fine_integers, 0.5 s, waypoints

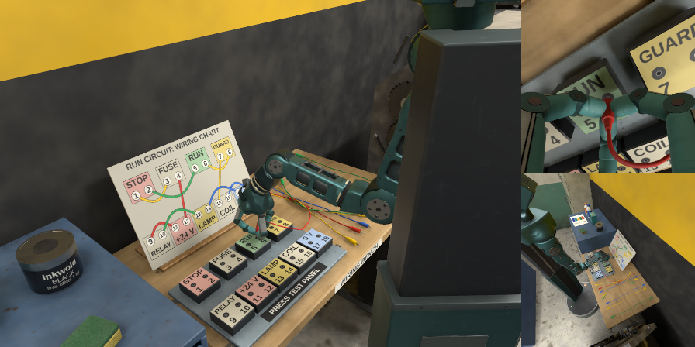R 258 358 54, 0 0 -100, -19 -98 0, 6, tips 0 -12 136, 10 6 137, -9 5 137. Base. Camera -655 310 757, 87 3 -48, 1 -100 -4
25811,35776,5394,31272,-2990,45,643,0,-1165,13555,1041,601,13675,-942,544,13669,0,0,0

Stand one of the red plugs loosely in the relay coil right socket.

25811,35776,7394,31292,-2987,43,736,0,332,12264,-1267,-704,11301,1359,-657,11376,25,0,-5
